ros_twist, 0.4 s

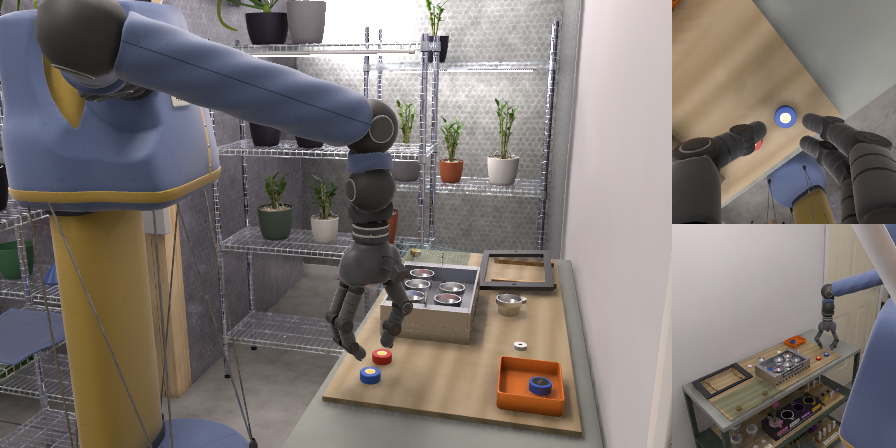R 709 -536 84, 0 0 -100, -75 -67 0, 41, tips 0 -33 176, 15 31 178, -15 31 178. Base. Camera 871 -1510 551, -21 94 -26, 98 22 -1

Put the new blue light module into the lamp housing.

twist: {linear: {x: -0.002, y: -0.003, z: -0.046}, angular: {x: 0.00, y: 0.00, z: 0.00}}
gripper: {position: 0.041}
thumb: {thumb_x: 0.000, thumb_y: 0.000, thumb_z: 0.000}
index: {index_x: 0.000, index_y: 0.000, index_z: 0.000}
middle: {middle_x: 0.000, middle_y: 0.000, middle_z: 0.000}
cmd_vel: {linear: {x: 0.000, y: 0.000}, angular: {z: -0.002}}
